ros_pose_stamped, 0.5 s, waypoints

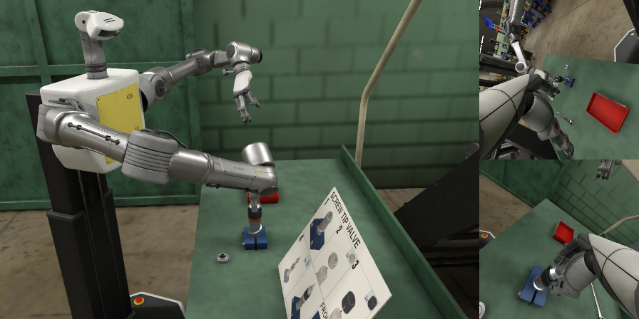R 565 15 140, 0 0 -100, -26 97 0, 40, tips 14 22 134, 25 79 136, 7 79 136, -11 44 72. L 448 349 336, 44 12 -89, -3 99 12, 104, tips 9 10 133, 26 -112 135, 6 -113 135, -11 -44 71. Base. Camera 915 -1043 784, -32 86 -40, 94 34 -2
right_pose: {position: {x: 0.5649, y: 0.0154, z: 0.1405}, orientation: {x: 0.132, y: -0.991, z: -0.001, w: 0.000}}
right_gripper: {position: 0.0403}
right_thumb: {thumb_x: 0.0140, thumb_y: 0.0223, thumb_z: 0.1338}
right_index: {index_x: 0.0254, index_y: 0.0789, index_z: 0.1358}
right_middle: {middle_x: 0.0071, middle_y: 0.0788, middle_z: 0.1357}
right_ring: {ring_x: -0.0106, ring_y: 0.0437, ring_z: 0.0716}
left_pose: {position: {x: 0.4484, y: 0.3485, z: 0.3363}, orientation: {x: 0.000, y: 0.972, z: 0.063, w: 0.226}}
left_gripper: {position: 0.1037}
left_thumb: {thumb_x: 0.0087, thumb_y: 0.0101, thumb_z: 0.1330}
left_index: {index_x: 0.0259, index_y: -0.1125, index_z: 0.1348}
left_middle: {middle_x: 0.0065, middle_y: -0.1126, middle_z: 0.1353}
left_ring: {ring_x: -0.0106, ring_y: -0.0439, ring_z: 0.0713}
base: {forward: 0.0000, left: 0.0000, turn_left: 0.000}

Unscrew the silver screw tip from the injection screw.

right_pose: {position: {x: 0.5659, y: 0.0157, z: 0.1403}, orientation: {x: 0.132, y: -0.991, z: -0.001, w: 0.000}}
right_gripper: {position: 0.0203}
right_thumb: {thumb_x: 0.0150, thumb_y: 0.0263, thumb_z: 0.1348}
right_index: {index_x: 0.0255, index_y: 0.0709, index_z: 0.1349}
right_middle: {middle_x: 0.0071, middle_y: 0.0728, middle_z: 0.1356}
right_ring: {ring_x: -0.0106, ring_y: 0.0437, ring_z: 0.0708}
left_pose: {position: {x: 0.4485, y: 0.3489, z: 0.3361}, orientation: {x: 0.000, y: 0.972, z: 0.063, w: 0.226}}
left_thumb: {thumb_x: 0.0088, thumb_y: 0.0099, thumb_z: 0.1331}
left_index: {index_x: 0.0249, index_y: -0.1125, index_z: 0.1348}
left_middle: {middle_x: 0.0065, middle_y: -0.1125, middle_z: 0.1353}
left_ring: {ring_x: -0.0106, ring_y: -0.0439, ring_z: 0.0712}
base: {forward: 0.0001, left: -0.0004, turn_left: -0.001}
